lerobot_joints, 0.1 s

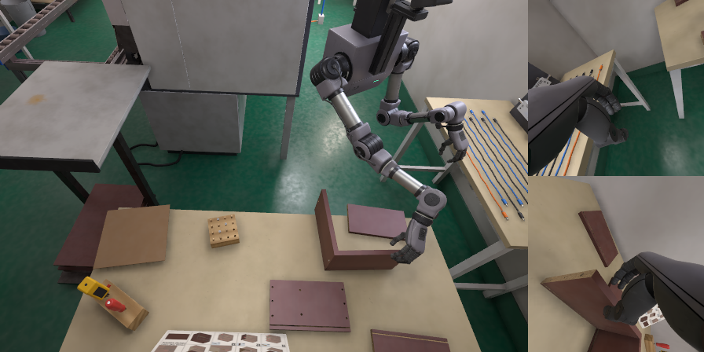R joints 52 -8 42 -48 -77 27, 690 -309 942, -23 -44 -86, 88 -47 0, 41, tips 15 19 124, 23 75 125, 5 75 125, -13 76 122, -34 77 110. L joints 7 3 126 3 -96 2, 463 278 923, -1 -1 -100, -100 -1 1, 36, tips 15 -21 125, 23 -72 125, 5 -72 125, -13 -73 121, -34 -73 109. Torso joints 445. Base. Camera 766 -936 1855, -52 32 -79, 49 87 3
{"right_j1.pos": 51.9, "right_j2.pos": -8.1, "right_j3.pos": 42.4, "right_j4.pos": -48.3, "right_j5.pos": -77.1, "right_j6.pos": 26.9, "right_grip.pos": 43, "right_thumb_x.pos": 15.0, "right_thumb_y.pos": 18.8, "right_thumb_z.pos": 123.9, "right_index_x.pos": 23.0, "right_index_y.pos": 74.9, "right_index_z.pos": 125.2, "right_middle_x.pos": 5.0, "right_middle_y.pos": 75.0, "right_middle_z.pos": 124.9, "right_ring_x.pos": -13.3, "right_ring_y.pos": 75.7, "right_ring_z.pos": 121.7, "right_little_x.pos": -34.3, "right_little_y.pos": 76.7, "right_little_z.pos": 109.7, "left_j1.pos": 6.9, "left_j2.pos": 2.7, "left_j3.pos": 126.1, "left_j4.pos": 2.6, "left_j5.pos": -96.3, "left_j6.pos": 2.3, "left_grip.pos": 38, "left_thumb_x.pos": 15.2, "left_thumb_y.pos": -20.9, "left_thumb_z.pos": 124.5, "left_index_x.pos": 22.8, "left_index_y.pos": -72.4, "left_index_z.pos": 125.5, "left_middle_x.pos": 5.0, "left_middle_y.pos": -72.3, "left_middle_z.pos": 125.1, "left_ring_x.pos": -13.1, "left_ring_y.pos": -72.6, "left_ring_z.pos": 121.5, "left_little_x.pos": -33.5, "left_little_y.pos": -73.0, "left_little_z.pos": 109.2, "t1.pos": 444.7, "forward.pos": 0.0, "left.pos": 0.0, "turn_left.pos": 0.0}

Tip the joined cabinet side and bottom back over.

{"right_j1.pos": 49.9, "right_j2.pos": -7.0, "right_j3.pos": 42.8, "right_j4.pos": -47.7, "right_j5.pos": -75.4, "right_j6.pos": 27.4, "right_grip.pos": 43, "right_thumb_x.pos": 15.0, "right_thumb_y.pos": 18.5, "right_thumb_z.pos": 123.9, "right_index_x.pos": 23.1, "right_index_y.pos": 75.0, "right_index_z.pos": 125.2, "right_middle_x.pos": 5.0, "right_middle_y.pos": 75.1, "right_middle_z.pos": 124.9, "right_ring_x.pos": -13.8, "right_ring_y.pos": 75.5, "right_ring_z.pos": 121.7, "right_little_x.pos": -33.9, "right_little_y.pos": 76.6, "right_little_z.pos": 109.7, "left_j1.pos": 6.9, "left_j2.pos": 2.7, "left_j3.pos": 126.1, "left_j4.pos": 2.6, "left_j5.pos": -96.3, "left_j6.pos": 2.3, "left_grip.pos": 38, "left_thumb_x.pos": 14.4, "left_thumb_y.pos": -21.1, "left_thumb_z.pos": 124.5, "left_index_x.pos": 22.8, "left_index_y.pos": -72.3, "left_index_z.pos": 125.5, "left_middle_x.pos": 5.0, "left_middle_y.pos": -72.2, "left_middle_z.pos": 125.1, "left_ring_x.pos": -13.2, "left_ring_y.pos": -72.5, "left_ring_z.pos": 121.5, "left_little_x.pos": -33.9, "left_little_y.pos": -72.8, "left_little_z.pos": 109.2, "t1.pos": 444.6, "forward.pos": 0.0, "left.pos": 0.0, "turn_left.pos": 0.0}
